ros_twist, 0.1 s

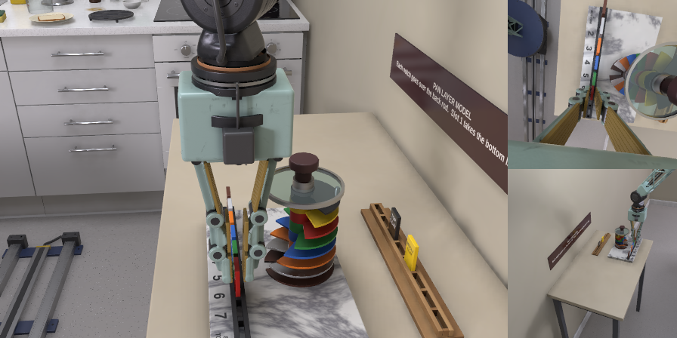R 777 -249 959, 0 0 -100, 100 6 0, 14. Base. Camera 779 -788 1377, 3 88 -47, 100 -4 0

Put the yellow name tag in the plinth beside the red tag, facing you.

twist: {linear: {x: 0.000, y: 0.000, z: 0.029}, angular: {x: 0.00, y: 0.00, z: 0.00}}
gripper: {position: 0.019}
cmd_vel: {linear: {x: 0.000, y: 0.000}, angular: {z: 0.00}}
